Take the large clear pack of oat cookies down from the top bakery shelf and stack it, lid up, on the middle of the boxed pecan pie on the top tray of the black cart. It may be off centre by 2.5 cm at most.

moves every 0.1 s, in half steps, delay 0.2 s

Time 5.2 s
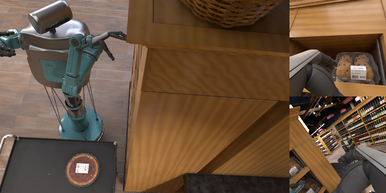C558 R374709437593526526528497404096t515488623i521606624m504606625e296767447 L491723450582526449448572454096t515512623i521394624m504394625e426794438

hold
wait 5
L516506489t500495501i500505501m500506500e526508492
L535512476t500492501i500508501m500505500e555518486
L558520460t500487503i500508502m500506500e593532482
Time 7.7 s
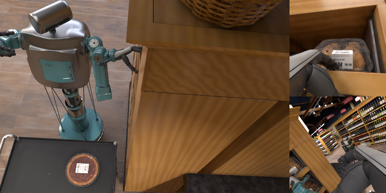C558 R374710437593526526528497404096t515488623i521606624m504606625e296767448 L519730436582526449448573455082t515502625i521406626m504405625e470807439

L496468497508496489500i501496499
L492462497508498491500i501495499m500498500
L492460499507498493500i501494499
L492460497507498493500i501493499
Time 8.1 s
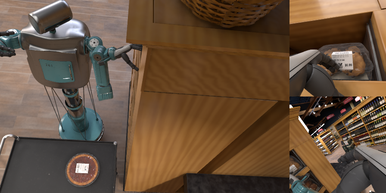C558 R374710437593526526528497404096t515488623i521606624m504606625e296767448 L518723436585524452455578458081t515502625i520407626m504405625e472803438

L494460497
L494460497505500495500i502493499
L496460497505498493500
L497462495507498493500i502493498e509472497
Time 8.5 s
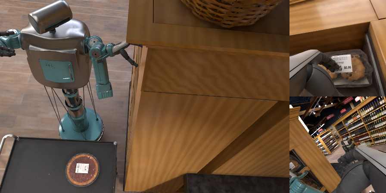C558 R374710437593526526528497404096t515488623i521606624m504606625e296767447 L517715436586522454458582461082t515502625i521406626m504404625e472796436

L499464496507498493500i501492498e512470500
L503468496510498492500i501490498
L507470497510496492500i501489498
L511476498510496492500i501488498m501495500
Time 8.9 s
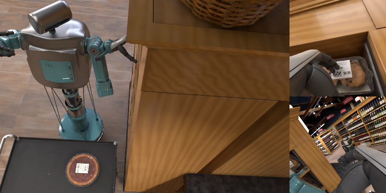C558 R374710437593526526528497404096t515488623i521606624m504606625e296767447 L515708435588520457464586464079t515502625i521408626m504407625e473791436

L511478496510498492500i501487498m501494500
L513482496509498494500m501494500
L515486497509498496500i501489497m501494500
L514494499
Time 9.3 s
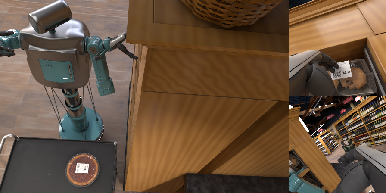C558 R374710437593526526528497404096t515488623i521606624m504606625e296767447 L514703435591516461471590469083t515502625i521403626m504405625e475788436

Li501494498
L513502498502502502500i501497499m501494500
Li500499500m501494501
hold
L514504499502500498500i500501501m500494501
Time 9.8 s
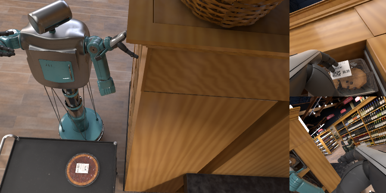C558 R374710437593526526528497404096t515488623i521606624m504606625e296767447 L514701435592515463473592471086t515502625i522398624m505405625e476788437

L517506497503498492500i499502501
L519508495504496487500i499503501m500492501
L521508496505496483500i499504500m500492500
L523510496506494479500i500504500m500491500
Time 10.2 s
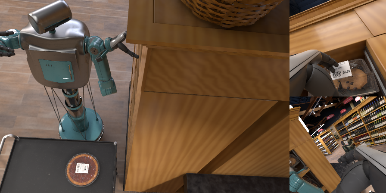C558 R374710437593526526528497404096t515488623i521606624m504606625e296767447 L515702435593509465480594471084t515502625i521400625m504406625e478791438

L525510496506494479500
L525508496504494478500m500490500
L525508496504494478500
L525508498506494479500
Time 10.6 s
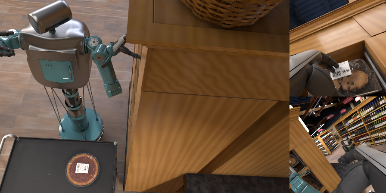C558 R374710437593526526528497404096t515488623i521606624m504606625e296767447 L517702435595494470498596474083t515502625i521404625m504405625e486800443

L525508498506494479500
L524506500504492478500e545530541
L522504500502492478500m500497501
L522504500502492478500m500499501
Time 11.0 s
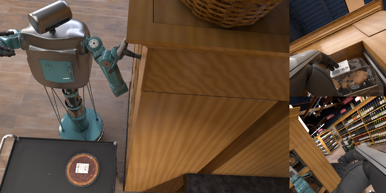C558 R374710437593526526528497404096t515488623i521606624m504606625e296767447 L520703435594478475517596477086t515502625i521404625m504399625e495808450

L520504502502492478500m500501500
L520504502502492478500m499503500
L520502502502492478500m499503500
L520502502502492480500m499503501
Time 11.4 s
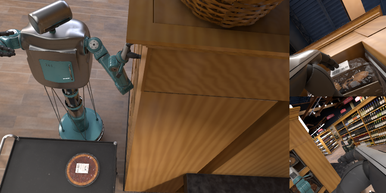C558 R374710437593526526528497404096t515488623i521606624m504606625e296767447 L522703435590461480535592480086t515502625i521404625m505399625e501813458

L516500503501494486500m499503501
L514500503499496492500m499504501
Lm499504500
Lm499504500
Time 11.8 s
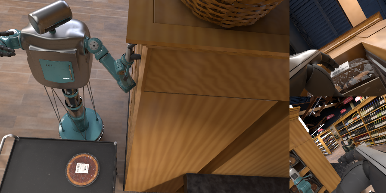C558 R374710437593526526528497404096t515488623i521606624m504606625e296767447 L524702436585450484547586482085t515502625i521404625m504401626e504816463

Lm499504500
Lm499504500
L510502502t500499499i500505500m499504500
L504504501t500496500m500506501
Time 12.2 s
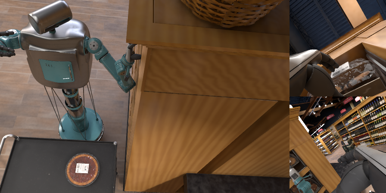C558 R374710437593526526528497404096t515488623i521606624m504606625e296767447 L524702436585450484548586483084t515502625i521404625m504403625e504816463

L500504502t500496500m500505501
L496504501500500502500t500493501i500505501
L494506501500500500500t500486501i500509501m500506500
L488514500501500496500t499500500i500499500m500501500
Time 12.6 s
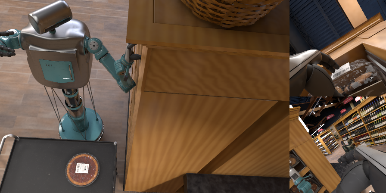C558 R374710437593526526528497404096t515488623i521606624m504606625e296767447 L523703436585450484548586482074t515498625i521409625m504408625e503817462

L480520500501502492500t500503499
L473522501t500505499m500498500
L471520503500500500500e489516502
L469520501499500506500e487512496
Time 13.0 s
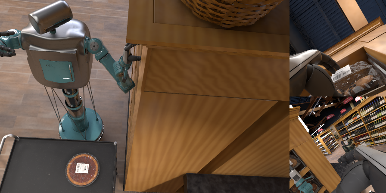C558 R375710437593526526528497404096t515488623i521606624m504606625e296767447 L519706436583447483551584483076t515500624i521409625m504409625e502821464

L467520500499500508500t500497500
L467520500501500508500t500496500
L469520501501500508500t500495500
L473522501
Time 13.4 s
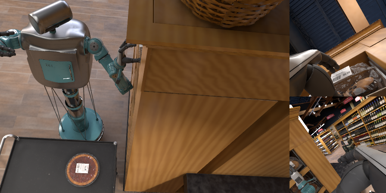C558 R374710437593526526528497404096t515488623i521606624m504606625e296767447 L512711436585451484547587483077t515501624i521409625m504408625e499823463

L473524501499500504500t500496500
L476524500t500496501
L480522500
L488514500m499501500
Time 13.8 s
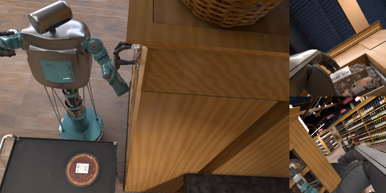C558 R374710437593526526528497404096t515488623i521606624m504606625e296767447 L506716436587453484544588482075t515498624i521409625m504408625e494827461

hold
Lm500501500
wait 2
Lt500502500i500498500
Lt499511499i500488497m500494499
Lt500523495i500474490m500483495
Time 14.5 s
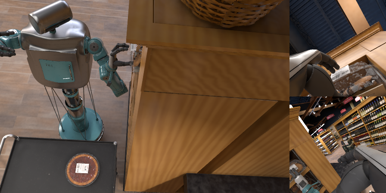C558 R374710437593526526528497404096t515488623i521606624m504606625e296767447 L504718436587453484544588482075t515498624i521408625m504408625e492829462

Lt499531487i500468484m500472489
Lt501527484i500475486m500472487
Lt500516487i500486491
Lt501507493i500495496m500489493
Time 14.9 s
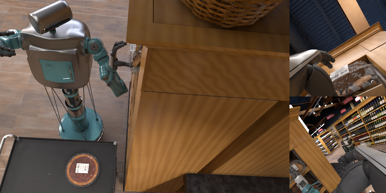C558 R374710437593526526528497404096t515488623i521606624m504606625e296767447 L504718436587453484544588482096t514530614i521375611m504381615e493829462

Lt500502497m500494496
hold
L502498502501498504500t500495505i500506506m500506506
L501494506504498509500t500489509i500512510m500512510
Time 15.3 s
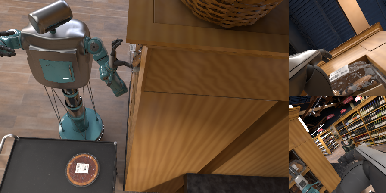C558 R374710437593526526528497404096t515488623i521606624m504606625e296767447 L504718436587453484544588482096t515536607i521370607m504370608e493829462

L498490510508498514500t500488509i500513510m500513510
L500488512509498518500t500490506i500512508m500512508
L500488512509496520500i500506504m500506504
L502490511511496518500t500496502i500504502m500504502
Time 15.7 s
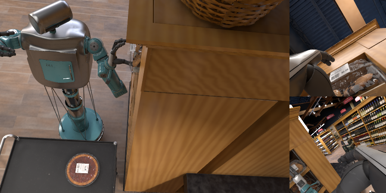C558 R374710437593526526528497404096t515488623i521606624m504606625e296767447 L505716438591462483536592487096t515524616i521384618m504384620e491825457

L504490511509498518500t500497502i500502501
L508492512509498518500t500499502i500504502m500503501
L510494512507496516500t501493502i499511504m500506502
L508494510507498516500t500503498i500499500m500499500
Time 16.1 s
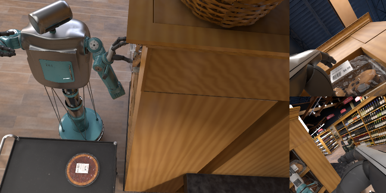C558 R374710437593526526528497404096t515488623i521606624m504606625e296767447 L506715440596476483523597494096t515519619i521389621m504388622e488819451

L508496510507498516500t500500499i500496498m500498499
L507496507508498514500m500497499
L505498505504498509500t500499501
hold
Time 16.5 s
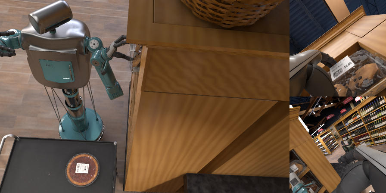C558 R374710437593526526528497404096t515488623i521606624m504606625e296767447 L508715442598487484513599500096t515518619i521389621m504388622e485813446

hold
hold
L501496504500504500500t500497502i500501501m500502502
L501494506t500492504i500507504m500508503
L501496506t500488504i500510505m500512503
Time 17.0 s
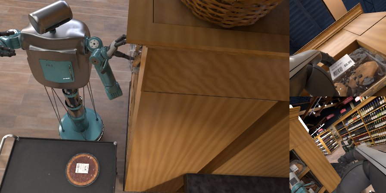C558 R374710437593526526528497404096t515488623i521606624m504606625e296767447 L508714442598489484511599501096t515518620i521388620m504388622e485812445

L502500502500502500500t500498501i500512504m500512502
L502500500i500502501m500510501
Li500497499m500511500
Lt500481505i500505502m500502500
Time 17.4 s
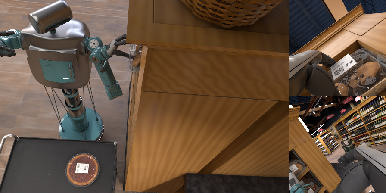C558 R374710437593526526528497404096t515488623i521606624m504606625e296767447 L508714443598489482511599500096t515516622i521397625m504400625e485811445

Lt501463505i499520504m500506500
Lt501450503i499530504m500512500
Lt501455502i499528504m500514500
Lm500516499
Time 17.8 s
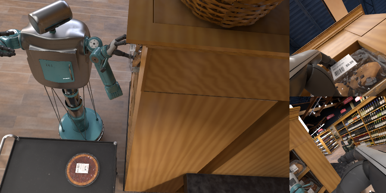C558 R374710437593526526528497404096t515488623i521606624m504606625e296767447 L508714443598489482511599501096t516510623i521397625m504401625e485811445

hold
hold
L496488499499498504500e497480491
L490476498499496508500
L480470496499498508500
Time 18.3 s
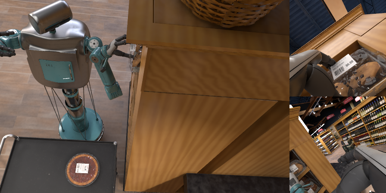C558 R374710437593526526528497404096t515488623i521606624m504606625e296767447 L508713443598491482509600501093t516508624i521399625m504401625e484810444

L470470499501498508500
L451476501
L435486502
L416494501
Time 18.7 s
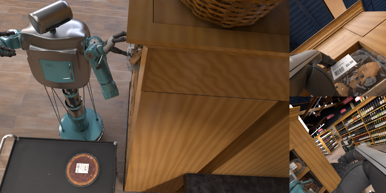C558 R374710437593526526528497404096t515488623i521606624m504606625e296767448 L502708443599498484502600501093t516508623i521399625m504402625e477800439

L405498499
L396496499e454474486
L394498501e469462490
L399506498498502498500e477460494
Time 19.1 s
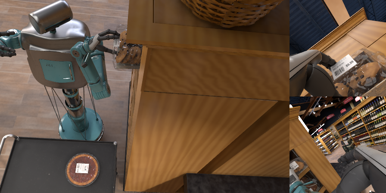C558 R375710437593526526528497404096t515488623i521606624m504606625e296767447 L483708443599498484502600501093t516508623i521399625m504402625e465796435

L404518491500504498500e462480495
L417542475502510500500e458514498
L430562463502516500500e463544503
L450582452502520500500e482566511
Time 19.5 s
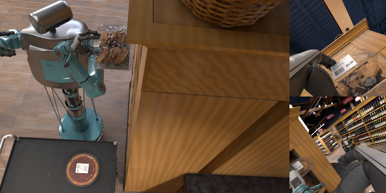C558 R375710437593526526528497404096t515488623i521606624m504606625e296767447 L463712440598499481502600501093t516508623i521399625m504402625e457792433

L467592449504522503500e497578516
L477596447504522503500e504580523
L477594447504522503500e511578526
L475594447504524503500t500460501m501516500
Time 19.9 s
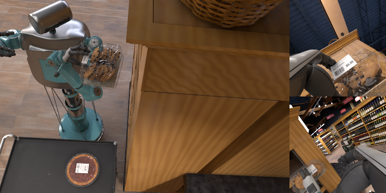C558 R375710437593526526528497404096t515488623i521606624m504606625e296767448 L454731429594502466499600503093t516508623i521399625m504402625e455808436

L474596444504524503500
L475596445504524503500
L475594447504522503500
L477594447504522503500
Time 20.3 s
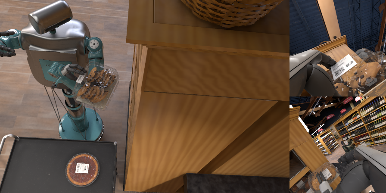C558 R374710437593526526528497404096t515488623i521606624m504606625e296767447 L449752417587506451497600506092t515508623i521400625m505402626e458824444

L475596447504522503500
L475596447504524503500
L475594447503524505500e526536537
L479596449501524504500e528530536
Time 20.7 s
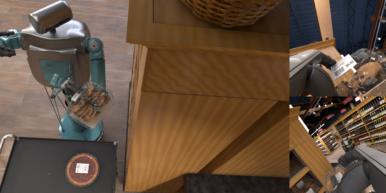C558 R374710437593526526528497404096t515488623i521606624m504606625e296767447 L443772405577510437495599510092t515508623i521400625m505402626e462835453

L480600452501524504500e528528536
L484602456504524503500e530526536
L483602460504526503500e530522536
L484604465503526505500e530520536
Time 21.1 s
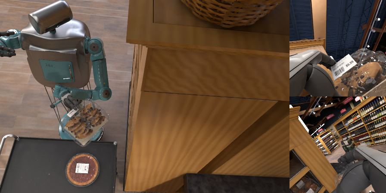C558 R374710437593526526528497404096t515488623i521606624m504606625e296767448 L439794394565515426494599514092t515508623i521400625m505402626e467841460

L488606467503526505500t502460502i499523503m499516500e530516534
L491608472503526505500e531514532
L492608474503528505500e529510530
L494610479503528505500e528508527
